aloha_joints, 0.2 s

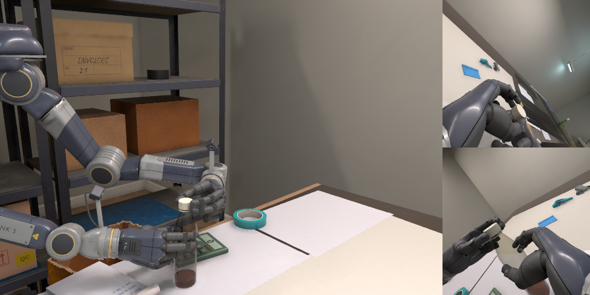R joints -56 46 11 26 -27 12 92, 483 392 116, -2 96 -26, 99 6 14, 40, tips 25 24 123, 24 80 125, 7 78 125, -10 43 56, -22 42 51. L joints 66 42 -29 43 109 -95 -9, 488 403 194, 8 -100 0, -100 -8 0, 30, tips 16 -26 123, 23 -72 125, 6 -71 124, -10 -41 65, -22 -39 59. Torso joints 600. Camera 1083 -56 499, -71 67 -24, 68 73 0
[1.159, 0.731, -0.514, 0.755, 1.894, -1.651, -0.150, 0.31, 0.016, -0.026, 0.123, 0.023, -0.072, 0.125, 0.006, -0.071, 0.124, -0.010, -0.041, 0.065, -0.022, -0.039, 0.059, -0.971, 0.798, 0.187, 0.458, -0.463, 0.207, 1.602, 0.41, 0.025, 0.024, 0.123, 0.024, 0.080, 0.125, 0.007, 0.078, 0.125, -0.010, 0.043, 0.056, -0.022, 0.042, 0.051, 0.600]

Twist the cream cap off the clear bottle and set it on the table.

[1.156, 0.735, -0.514, 0.747, 1.895, -1.651, -0.152, 0.34, 0.015, -0.021, 0.124, 0.024, -0.070, 0.125, 0.006, -0.069, 0.125, -0.010, -0.040, 0.066, -0.022, -0.039, 0.060, -0.970, 0.800, 0.187, 0.428, -0.463, 0.198, 1.602, 0.26, 0.023, 0.073, 0.097, 0.021, 0.047, 0.116, 0.005, 0.049, 0.114, -0.010, 0.043, 0.056, -0.022, 0.042, 0.051, 0.599]
